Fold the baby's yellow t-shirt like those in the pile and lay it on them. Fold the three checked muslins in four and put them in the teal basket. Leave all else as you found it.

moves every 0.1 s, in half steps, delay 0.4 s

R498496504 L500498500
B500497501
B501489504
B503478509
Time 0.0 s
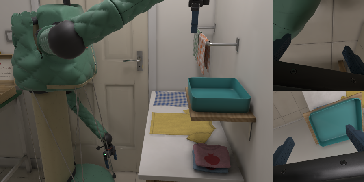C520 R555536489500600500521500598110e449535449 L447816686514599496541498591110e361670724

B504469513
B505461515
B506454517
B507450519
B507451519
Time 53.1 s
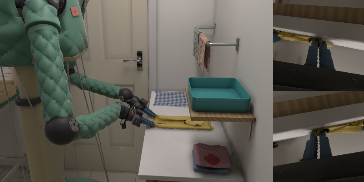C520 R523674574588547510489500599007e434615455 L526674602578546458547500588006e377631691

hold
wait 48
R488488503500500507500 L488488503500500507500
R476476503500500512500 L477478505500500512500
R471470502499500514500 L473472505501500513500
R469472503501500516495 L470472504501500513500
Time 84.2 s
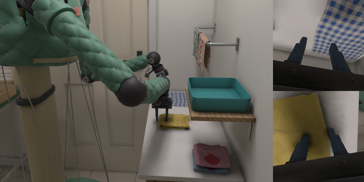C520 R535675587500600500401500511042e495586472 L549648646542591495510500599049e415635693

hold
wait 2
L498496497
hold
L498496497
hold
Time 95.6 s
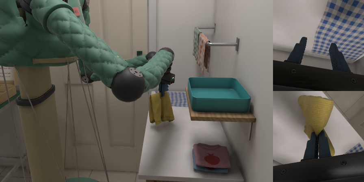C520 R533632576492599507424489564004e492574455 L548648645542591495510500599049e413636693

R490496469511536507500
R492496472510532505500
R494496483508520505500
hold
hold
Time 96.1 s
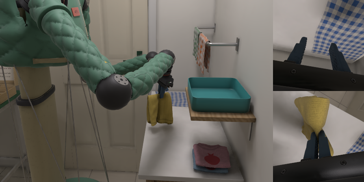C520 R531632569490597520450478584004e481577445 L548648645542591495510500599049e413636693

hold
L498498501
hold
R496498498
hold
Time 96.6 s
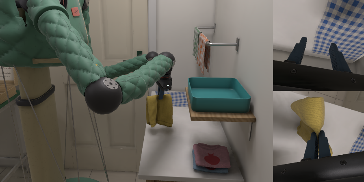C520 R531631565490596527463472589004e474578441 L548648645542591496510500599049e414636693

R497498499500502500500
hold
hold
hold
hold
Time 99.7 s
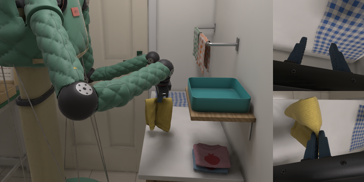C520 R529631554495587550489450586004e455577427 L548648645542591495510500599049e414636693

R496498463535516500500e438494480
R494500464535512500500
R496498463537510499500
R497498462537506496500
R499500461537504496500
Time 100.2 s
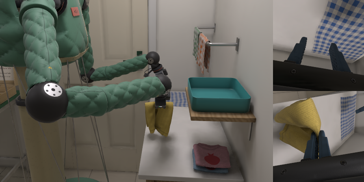C520 R528631544504567574502426567004e436573418 L548648645542591495510500599049e414635693

R502500461537504496500
R502500461539504495500
R504500465539504495500
R505500466537504496500
R509500469537502496500
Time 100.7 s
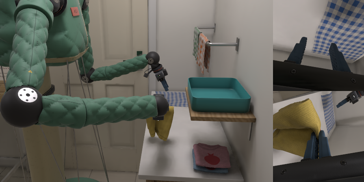C520 R528631533511540591505408540004e420576416 L548648645542591495510500599049e414635693

R511500472538502493500
R516500476538502493500e489586573
R518500480536500494500e494588581
R513498490524500497500e502560557
Re507526526
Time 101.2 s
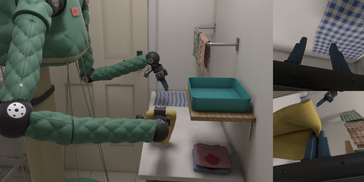C520 R530632522515507599501400507004e410590424 L548648645542591495510500599049e414635693

R499496503
hold
hold
hold
R500496504
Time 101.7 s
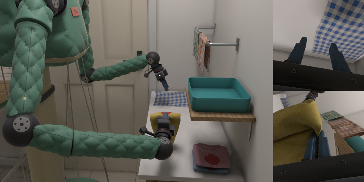C520 R533633518516483597497402483004e407605437 L549648645542591495510500599049e414636693

hold
hold
hold
hold
hold
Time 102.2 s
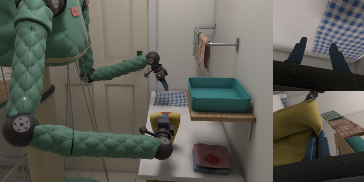C520 R533633518516483597498402483004e407605438 L548648645542591496510500599049e414635693

hold
hold
hold
hold
hold
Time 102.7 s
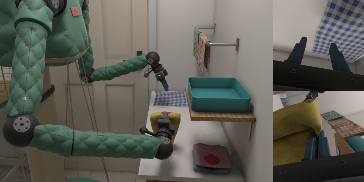C520 R533633518516483597498402483004e407605438 L548648645542591496510500599049e414635693

R499496503
Re500524526
Re489542547
Re485550556
Re489548558
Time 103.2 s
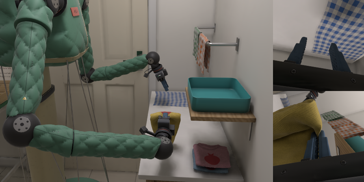C520 R533633518516483597498401483004e407605438 L548648645542591496510500599049e414635693

R498496504502498499500e491550565
Re493548568
Re495546569
R498498501e496544570
Re499544574
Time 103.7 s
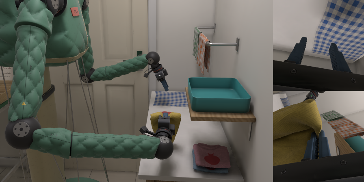C520 R533633518516483597498401483004e403613448 L548648645542591495510500599049e414636693

Re502542576
R499494503500500500500e505538577
Re509536579
Re512532577
R498498504e512522554
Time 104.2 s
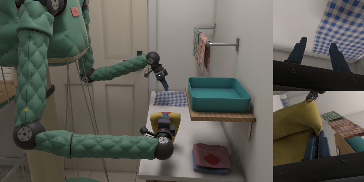C520 R533633518515482597497402483004e400625465 L548648645542591496510500599049e414636693

Re509510523
hold
hold
hold
hold
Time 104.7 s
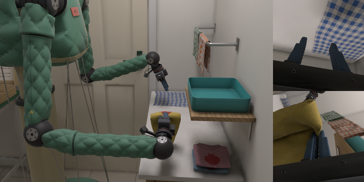C520 R533633518515483597498402483004e401634484 L548648645542591495510500599049e414636693

hold
hold
R512498535
R527500566
R534502582
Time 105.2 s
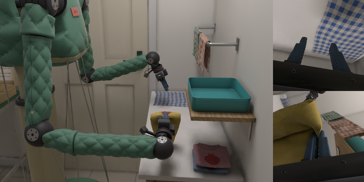C520 R533633518515483597498402483004e401634484 L548648645542591496510500599049e414636693

R535502579
R536500581
R537498576
R540500576
R542502575
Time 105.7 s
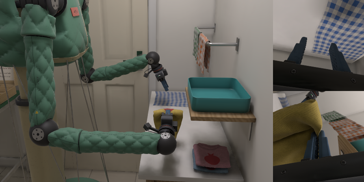C520 R538633529515482597498402483004e405636489 L548648645542591496510500599049e414636693

R543500570
R543500570
R544498571
R547500572500500500500
R550498573500498500500
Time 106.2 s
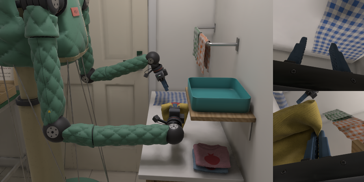C520 R549634549515482597497402483004e415638500 L548648645542591495510500599049e414636693

R553498575
R557498573500498500500
R560498574500498500500
R560498566500498500500
R558498563500498500500
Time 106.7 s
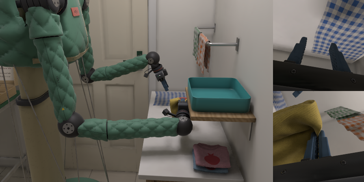C520 R562635569514482597498402482004e428638511 L548648645542591495510500599049e414636693

R556498552500498500500
R553500545498498501500
R553504533496498500500
R550510523493500500500
R537518510491500501500
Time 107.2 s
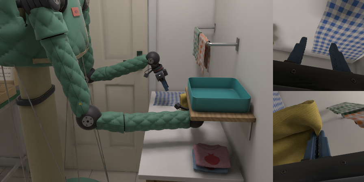C520 R578635587511482598498402482004e446635522 L549648646542591495510500599049e414636693

R520524502488500500500
R507526489487500501500
R498526478485500502500
R495526465485500502500
R494526459484500501500
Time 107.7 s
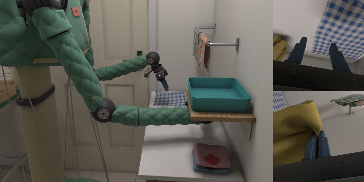C520 R592638596510487599499401487004e461629526 L549648646542591495510500599049e414636693

R495526454484500501500
R494528452485500502500
R494526452487500501500
R491526451484500501500
R492524456484500501500
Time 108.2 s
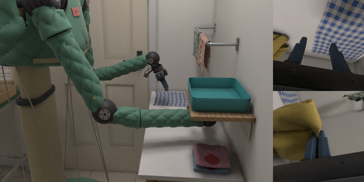C520 R592646590510500599500400500004e462628520 L548648645542591495510500599049e413636693

R494526457482500502500
R494526459480500503500
R494526459480500503500
R494526459479500501500
R494524459479500501500
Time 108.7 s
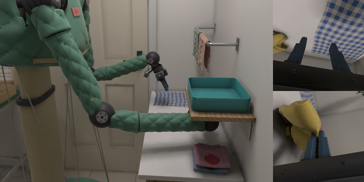C520 R591654578510514598501401514004e461627510 L549648646542591495510500599049e413636693

R494524459478500502500
R494524459479500504500
R494524457480500503500
R494522459480500503500
R494514475487500501500
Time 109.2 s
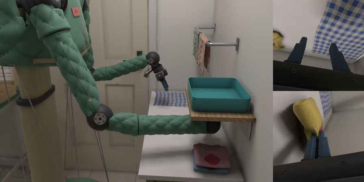C520 R590662567510532594503405531004e460626501 L549648645542591495510500599049e414636693

hold
hold
hold
hold
R499496498
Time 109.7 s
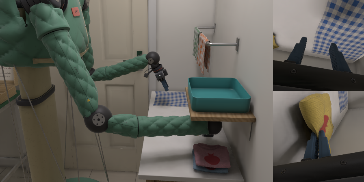C520 R589668558509547588505412547004e460624494 L549648645542591495510500599049e413636693

R497496495
hold
hold
hold
hold
hold
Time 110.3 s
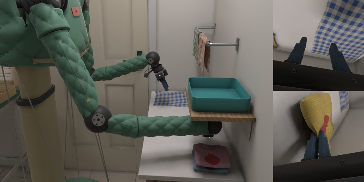C520 R589668557509547588505412547004e459624493 L549648645542591495510500599049e414636693

R499496498
R498484489504500500500
R496472479506500499500
R497466472509500499500
R497468472511500498500
R497472469511500498500
R496478470509500499500
R496480467507500500500
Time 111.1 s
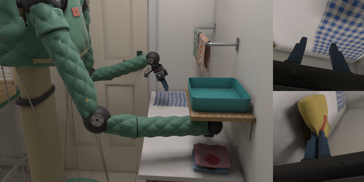C520 R589665554509544589505410544004e459624492 L549648645542591495510500599049e414636693

R496484467506500499500e509490485
R495486465506498499500
R494488464506500499500
R496488463506500499500
R495488461506500499500
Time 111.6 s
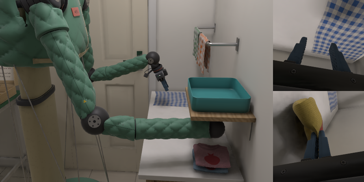C520 R588659546510537592504407537004e457623489 L549648645542591495510500599049e414636693

R495488461507500500500
R493492462
R493492462504500500500
R495492461506500499500
R494494464
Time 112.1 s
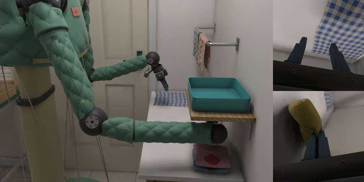C520 R587657536510531594503405531004e456622485 L548648645542591495510500599049e413636693

R494496464
R495498461
R495498461
R495496461
R494496464
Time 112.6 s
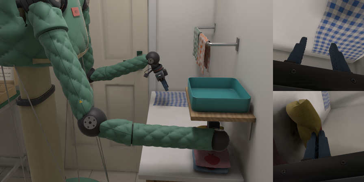C520 R586656526510527596503404527004e456621481 L548648645542591495510500599049e413636693

R492496465
R494498464
R493498462
R494498464
R494498464
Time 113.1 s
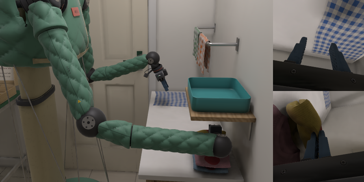C520 R585656516510527596503404527004e456619477 L548648645542591495510500599049e413636693

R495498465
R496498479
R497496495
hold
hold
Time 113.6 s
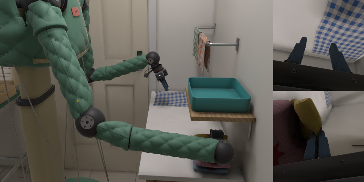C520 R584656505510527596503404527004e456617473 L548648645542591496510500599049e413636693

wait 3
R498496504
hold
hold
R498496501
hold
R497496495
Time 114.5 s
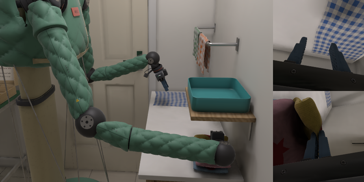C520 R584656504510527596503404527004e456616472 L548648645542591496510500599049e413636693

R497498483498500501500
R495500473
R496500470497500499500
R494502471497500499500
R495502473
R495502473497500499500
R497502472
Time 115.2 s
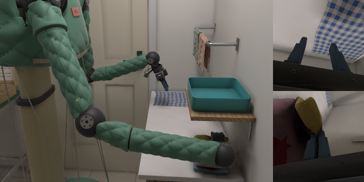C520 R584657500510528595503404528004e456616471 L548648645542591496510500599049e413636693

R496502470496500500500
R495504473
R495506473496500500500
R493506474494500501500
R495506473494500501500
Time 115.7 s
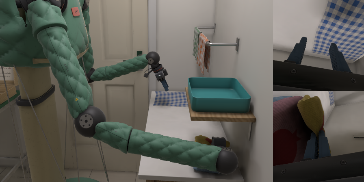C520 R583658492510530595503405530004e457614468 L548648645542591496510500599049e413636693

R495508473496500500500
R495508473496500500500
R495508473493500500500
R496506479
hold
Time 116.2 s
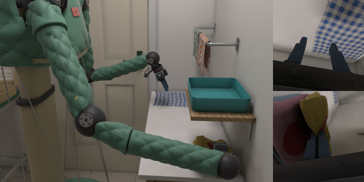C520 R582661484510534593504406534004e458611464 L548648645542591496510500599049e413636693

hold
hold
R497496502
hold
R498496501500500500510
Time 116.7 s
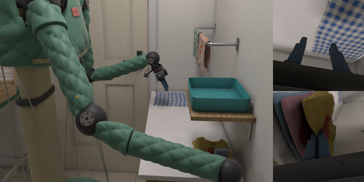C520 R582663478510537592504407537004e459609462 L548648645542591496510500599049e413636693

R498498501500500500504
R499500503500500500509
R497500502
R497498502498500501509
R497498499
R497500495
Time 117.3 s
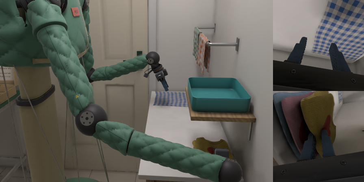C520 R581663478510537592504407537014e459609462 L548648645542591496510500599049e413636693

R497496488
R496494479
R494492471499500498500e519480488
R492490465499500498503e519478486
R493488462500500500503e522478486
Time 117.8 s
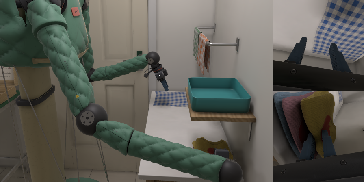C520 R581664477509537592504407537016e459609462 L548648645542591496510500599049e413636693

R494486459500500500505
R489484460
R480484460496500500505
R465482463
R453478470492500498507
